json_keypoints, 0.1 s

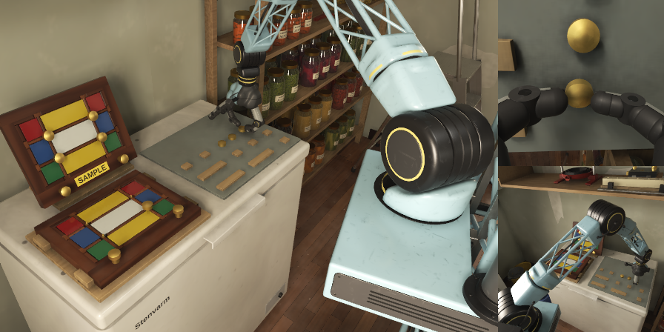R 622 -519 878, 7 -2 -100, 96 -26 7, 20, tips 0 -24 158, 30 117 164, 0 19 160, -30 115 165. Base. Camera 141 690 1649, 28 -76 -58, -93 -37 4
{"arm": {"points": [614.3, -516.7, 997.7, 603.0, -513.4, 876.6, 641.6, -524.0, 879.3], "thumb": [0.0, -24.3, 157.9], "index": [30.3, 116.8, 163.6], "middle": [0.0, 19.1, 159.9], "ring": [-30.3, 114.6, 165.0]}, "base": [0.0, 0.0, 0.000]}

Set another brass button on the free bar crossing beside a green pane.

{"arm": {"points": [616.6, -505.1, 1015.4, 612.5, -503.7, 894.9, 636.6, -510.3, 896.6], "thumb": [0.0, -18.3, 155.9], "index": [30.3, 108.8, 169.6], "middle": [0.0, 10.1, 155.9], "ring": [-30.3, 106.6, 170.0]}}
